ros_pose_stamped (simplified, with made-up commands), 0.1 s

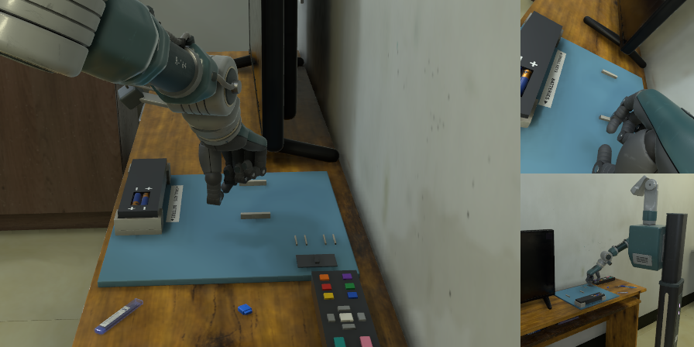R 488 -118 70, 0 0 -100, 57 82 0, 7, tips 18 31 106, 18 63 108, 7 44 74, -10 40 66, -22 39 60. Base. Camera 253 -1047 516, 27 88 -39, 95 -30 -1
pose: {position: {x: 0.4875, y: -0.1178, z: 0.0700}, orientation: {x: -0.297, y: -0.955, z: -0.001, w: 0.000}}
gripper: {position: 0.0069}
thumb: {thumb_x: 0.0178, thumb_y: 0.0313, thumb_z: 0.1062}
index: {index_x: 0.0180, index_y: 0.0627, index_z: 0.1075}
middle: {middle_x: 0.0067, middle_y: 0.0437, middle_z: 0.0736}
ring: {ring_x: -0.0102, ring_y: 0.0399, ring_z: 0.0663}
little: {little_x: -0.0216, little_y: 0.0394, little_z: 0.0597}
base: {forward: 0.0000, left: 0.0000, turn_left: 0.000}

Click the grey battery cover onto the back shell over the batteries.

pose: {position: {x: 0.4937, y: -0.1248, z: 0.0675}, orientation: {x: -0.336, y: -0.942, z: -0.002, w: 0.001}}
gripper: {position: 0.0066}
thumb: {thumb_x: 0.0179, thumb_y: 0.0311, thumb_z: 0.1062}
index: {index_x: 0.0179, index_y: 0.0621, index_z: 0.1078}
middle: {middle_x: 0.0066, middle_y: 0.0437, middle_z: 0.0738}
ring: {ring_x: -0.0102, ring_y: 0.0398, ring_z: 0.0663}
little: {little_x: -0.0213, little_y: 0.0394, little_z: 0.0597}
